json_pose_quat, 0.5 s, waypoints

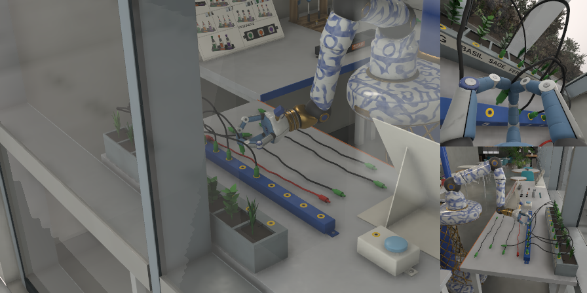R 638 -32 121, 96 -25 -14, -24 -97 10, 2, tips 0 -14 132, 1 2 132, -9 5 131. Base. Camera 1644 1354 1013, -50 -73 -47, -81 59 -5
{"arm": {"position": [0.638, -0.032, 0.121], "rotation": [0.118, 0.753, -0.059, 0.644], "gripper": 0.002, "thumb": [0.000, -0.014, 0.132], "index": [0.001, 0.002, 0.132], "middle": [-0.009, 0.005, 0.131]}, "base": [0.000, 0.000, 0.000]}

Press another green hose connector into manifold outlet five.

{"arm": {"position": [0.637, -0.032, 0.091], "rotation": [0.118, 0.754, -0.059, 0.643], "gripper": 0.000, "thumb": [0.000, -0.009, 0.130], "index": [-0.005, -0.003, 0.128], "middle": [-0.005, 0.003, 0.129]}}
